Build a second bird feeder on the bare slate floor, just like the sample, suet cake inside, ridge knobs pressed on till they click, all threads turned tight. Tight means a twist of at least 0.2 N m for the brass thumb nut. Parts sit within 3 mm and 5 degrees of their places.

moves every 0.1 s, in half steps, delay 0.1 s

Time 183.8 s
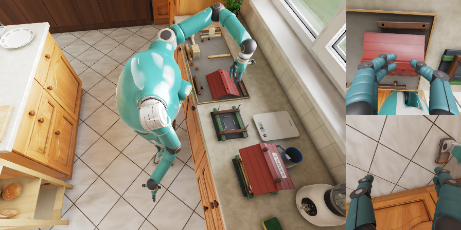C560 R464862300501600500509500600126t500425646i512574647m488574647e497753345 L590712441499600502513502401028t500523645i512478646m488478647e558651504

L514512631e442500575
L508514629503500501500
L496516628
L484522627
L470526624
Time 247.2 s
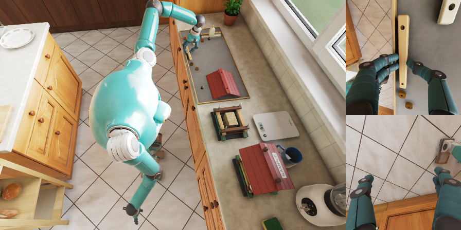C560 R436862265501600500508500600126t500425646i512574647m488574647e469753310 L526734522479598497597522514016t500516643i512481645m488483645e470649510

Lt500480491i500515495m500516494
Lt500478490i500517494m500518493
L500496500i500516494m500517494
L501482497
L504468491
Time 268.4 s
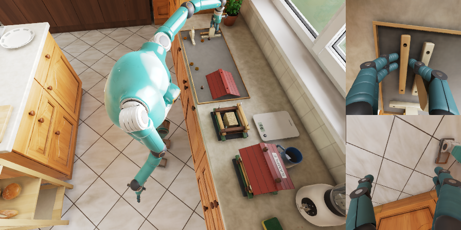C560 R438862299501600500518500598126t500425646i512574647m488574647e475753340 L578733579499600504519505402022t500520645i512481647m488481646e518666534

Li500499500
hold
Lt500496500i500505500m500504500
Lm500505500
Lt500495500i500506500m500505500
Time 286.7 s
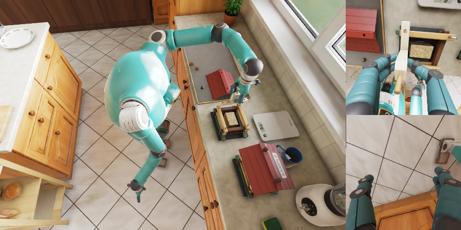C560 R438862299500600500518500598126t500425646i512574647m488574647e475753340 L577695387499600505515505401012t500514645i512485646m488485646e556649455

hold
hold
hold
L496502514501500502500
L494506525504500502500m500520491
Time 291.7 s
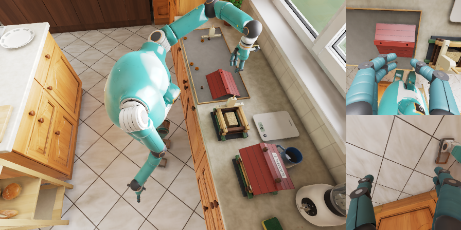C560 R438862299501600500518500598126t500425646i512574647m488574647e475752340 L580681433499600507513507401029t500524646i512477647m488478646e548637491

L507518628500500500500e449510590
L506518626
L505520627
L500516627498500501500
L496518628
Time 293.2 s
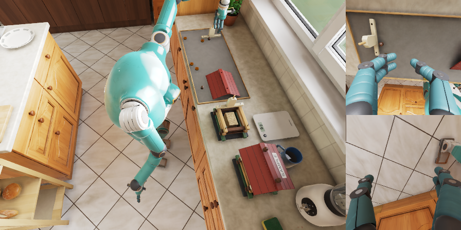C560 R438862299501600500518500598126t500425646i512574647m488574647e476753340 L572696536499600504514504401029t500524646i512477647m488478646e499646538

L494518617
L496516604
L499512582
L498508557
L501504530
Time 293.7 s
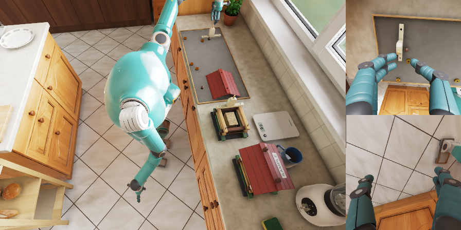C560 R438862299501600500518500598126t500425646i512574647m488574647e476753340 L571700564499600504514504401029t500524646i512477647m488477646e501648538

L501502509
hold
hold
L500520500
L501544502
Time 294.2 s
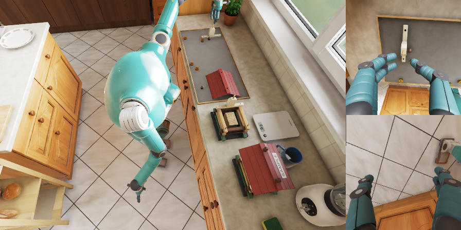C560 R438862299501600500518500598126t500425646i512574647m488574647e476753340 L571701566499600505514505401029t500524646i512477647m488477646e502648538

L501556502499502498500
L501560502
L498562501
L500562500
L501556502
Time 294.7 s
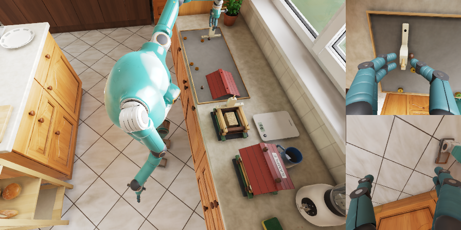C560 R438862299501600500518500598126t500425646i512574647m488574647e476753340 L571717567500600504513504401029t500524646i512477647m488477646e502650538

L501548502
L500536500
L500526500
hold
L500504500
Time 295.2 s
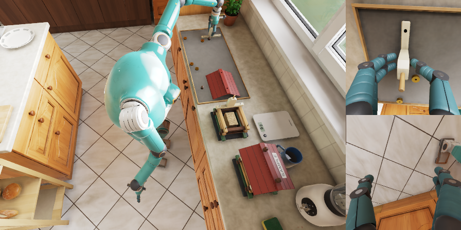C560 R438862299501600500518500598126t500425646i512574647m488574647e476753340 L572727567500600504513504401029t500524646i512477647m488477646e504652538

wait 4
Lt500495500i500505500m500505500
hold
Lt500495500i500505500
Lt500495500i500505500m500505500
Lt500495500i500505500m500505500
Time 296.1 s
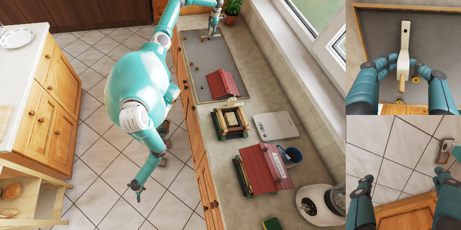C560 R438862299501600500518500598126t500425646i512574647m488574647e476753340 L572728567500600504513504401020t500519645i512482647m488482646e504652538

Lt500495500i500505500m500505500
Lt500499500i500501500m500501500
Lt500489495i500508497m500507497
Lt500480490i500515493m500514494
Lt500475486i500520491m500519491
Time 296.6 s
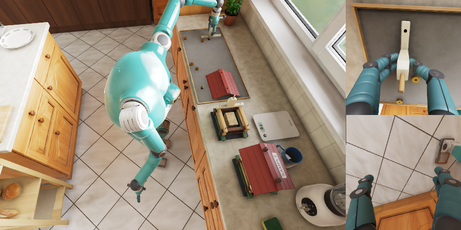C560 R438862299501600500518500598126t500425646i512574647m488574647e476753340 L572727567500600504513504401014t500516646i512485647m488485647e504652538

L500490500t500476487
L500472500m500519492
L501452495i500520491
L503436485
L506440459
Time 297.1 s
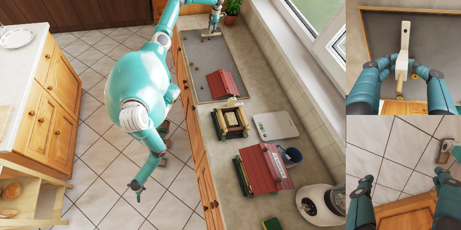C560 R438862299501600500518500598126t500425646i512574647m488574647e476753340 L572722567500600504513504401012t500514645i512485646m488485646e503651538

L509462425
L513492404
L514516401
L512534417
L507546445
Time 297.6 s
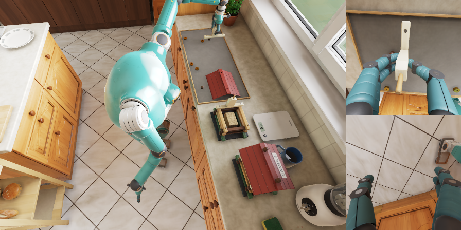C560 R438862299501600500518500598126t500425646i512574647m488574647e476753340 L574715547500600505513505401012t500514645i512485646m488485646e500649538

L503540473
L501520490
hold
hold
hold
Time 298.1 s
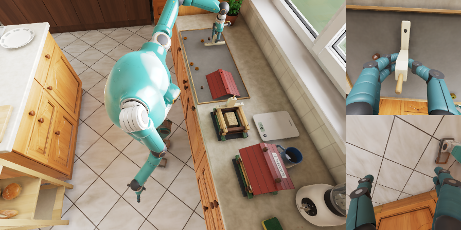C560 R438862299501600500518500598126t500425646i512574647m488574647e476753340 L575722539500600504513504401012t500514645i512485646m488485646e502650538

B499498500
B497493500
B495485500
B493478499
B491472499
B489469499
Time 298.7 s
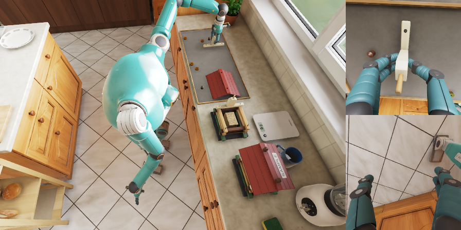C560 R435862294500600500519500598126t500425646i512574647m488574647e473753335 L572723534500600504513504401012t500514645i512485646m488485646e499650533

B489468499
B489469499
B490472500
B492477500
B495484499
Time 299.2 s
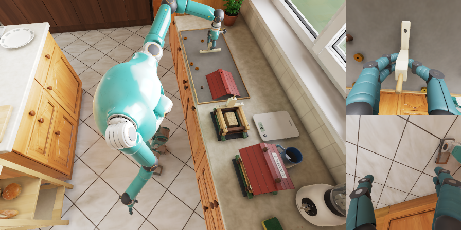C560 R426862279501600500519500598126t500425646i512574647m488574647e464753319 L564722518500600504513504401012t500514645i512485646m488485646e490650517

B497491499
L502504503
hold
hold
hold
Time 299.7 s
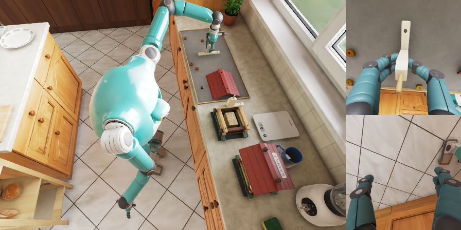C560 R424862274501600500519500598126t500425646i512574647m488574647e461753315 L561723514500600504513504401012t500514645i512485646m488485646e488650513

hold
L500480500
L501456497
L502432487
L503418473
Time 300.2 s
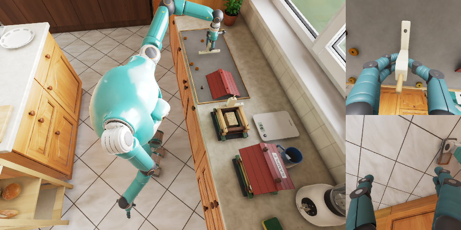C560 R424862274501600500519500598126t500425646i512574647m488574647e461753315 L562718514500600504513504401012t500514645i512485646m488485646e488649513

L508416442
L513424411
L516438393
L517448386t500477489m500520491
L516456382
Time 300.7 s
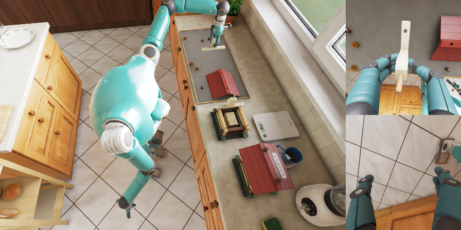C560 R424862274501600500519500598126t500425646i512574647m488574647e461753315 L564698496500600505513505401012t500514645i512485646m488485646e492648511

L516458382
L518462380e572498465
L520466379e575492454
L521468377e577494446
L521472377499500503500e578492436
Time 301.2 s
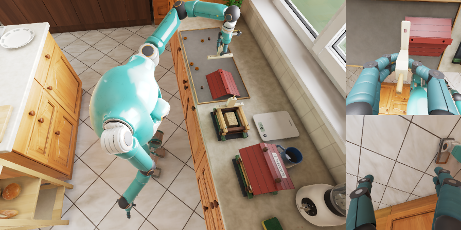C560 R424862274501600500519500598126t500425646i512574647m488574647e461752315 L568686463500600505513505401012t500514645i512486646m488486646e509648502

L519470378e573484427
L518474376e561470422
L515480375e553460416
L513478376e548466412
L513480376e541466407
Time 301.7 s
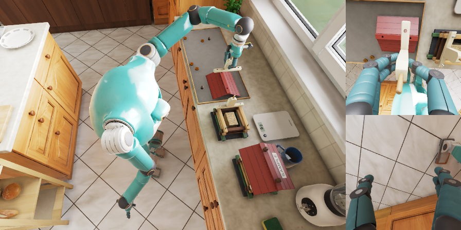C560 R424862274500600500519500598126t500425646i512574647m488574647e461753315 L572679429499600505513505401012t500515645i512486646m488486646e527642482

L512486375e536470400
L512488375e533478395
L514494374
L517496374
L517498374
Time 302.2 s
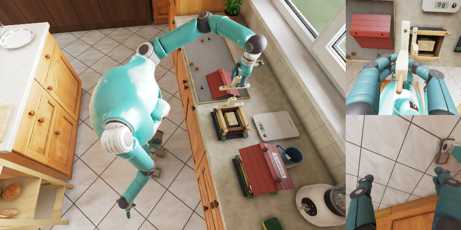C560 R423862274500600500519500598126t500425646i512574647m488574647e461753315 L575676395499600505513505401012t500515645i512486646m488486646e537636453

L514516378
L513536388
L512564421
L507582457
L503576485499498498500
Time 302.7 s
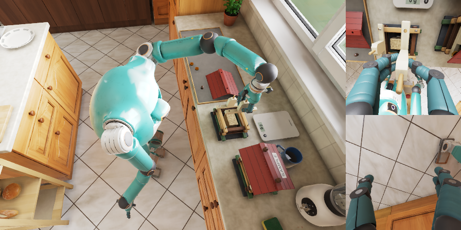C560 R424862274500600500519500598126t500425646i512574647m488574647e461753315 L578683365499600505513505401012t500515645i512486646m488486646e539640423

L501556497
L501530502
hold
hold
L498500501
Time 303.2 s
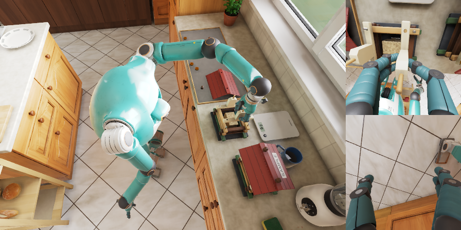C560 R424862274501600500519500598126t500425646i512574647m488574647e461753315 L579695363500600504514504401012t500515645i512486646m488486646e541646424

hold
L501500497
L501504486503500501500
L501508474
L502508471502502499500
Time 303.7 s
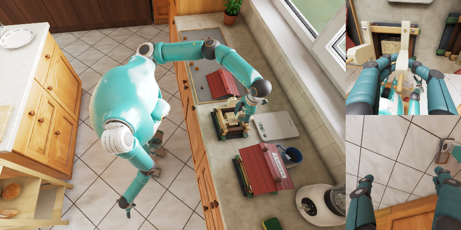C560 R424862274501600500519500598126t500425646i512574647m488574647e461753315 L579696361499600505514506401012t500515645i512486646m488486646e541646422

L503506477502502499500
L502504487
L500504496
L500506500
L501508502
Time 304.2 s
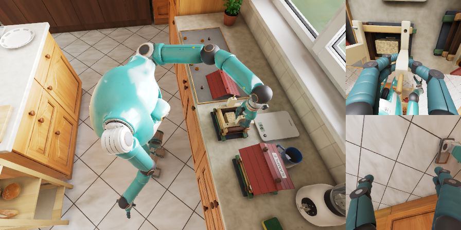C560 R424862274501600500519500598126t500425646i512574647m488574647e461753315 L579698357499600506513506401012t500515645i512486646m488486646e540648416

L500510500
L500510500
L500508500
hold
hold
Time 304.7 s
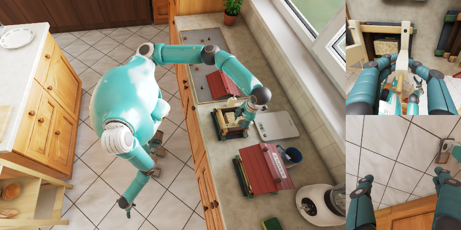C560 R424862274501600500519500598126t500425646i512574647m488574647e461753315 L579700357499600506513506401012t500515645i512486646m488486646e540649416

hold
L500512500
L500524500
L501526502
L500518500
L500510500502498499500
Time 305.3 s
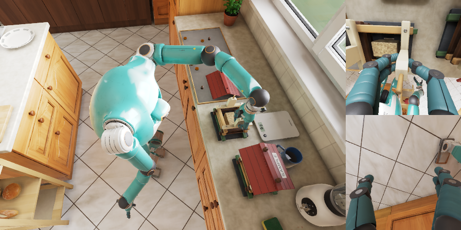C560 R424862274500600500519500598126t500425646i512574647m488574647e461753315 L579704357500600506513506401012t500515645i512486646m488486646e541651417

hold
L500500500500500500500
hold
Lt500483492i500516493m500515493
Lt500494498i500506498m500505498
Lt500501500i500499500m500499500
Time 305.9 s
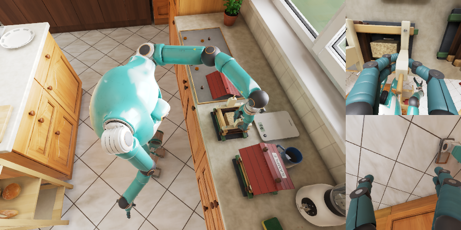C560 R424862274501600500519500598126t500425646i512574647m488574647e461753315 L579705357500600507513507401012t500515645i512486646m488486646e541651417

Lt500502500i500498500m500498500
Lt500503500i500497500m500497500
Lt500503500i500496500m500496500
Lt500506500i500494500m500494500
hold
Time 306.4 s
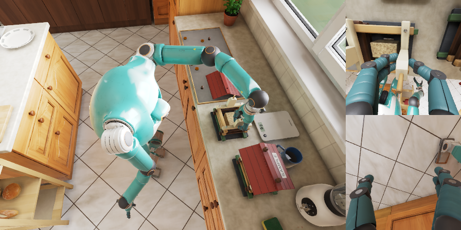C560 R424862274501600500519500598126t500425646i512574647m488574647e461753315 L579705357500600507513507401021t500519645i512481647m488481646e541651417

hold
hold
L500496500
L500476500
L500448500
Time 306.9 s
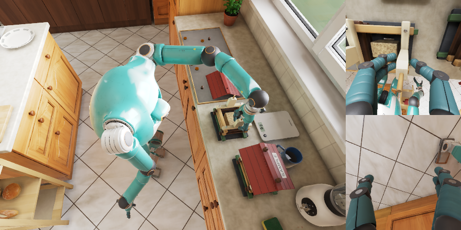C560 R424862274501600500519500598126t500425646i512574647m488574647e461753315 L579704357500600507513507401029t500524645i512477647m488477646e541651417

L500418500
L498400504
L490398527500498500500
L481410555500494500500
L473446585500490500500
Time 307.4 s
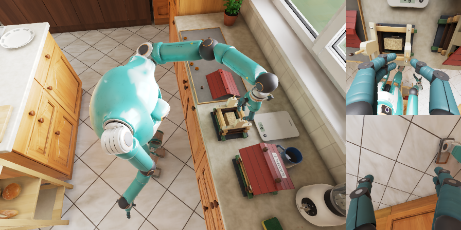C560 R424862274501600500519500598126t500425646i512574647m488574647e461753315 L578681361500600507515506401029t500524645i512477647m488477646e537641416

L466486604498488501500e506476629
L466512612498486501500
L469524618498486501500
L478534622499486503500
L488538623499484503500
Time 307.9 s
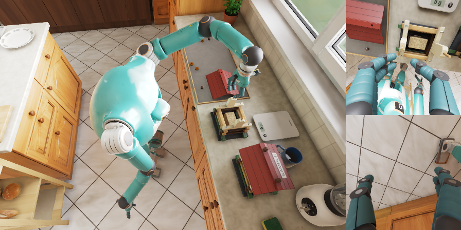C560 R424862274501600500519500598126t500425646i512574647m488574647e461753315 L570680390500600505526505404029t500524645i512477647m488477646e538636449

L494540621498484501500
L498542619498486501500
L500544618498486501500
L500546618500486500500e449520588
L499546617500486500500e444514579
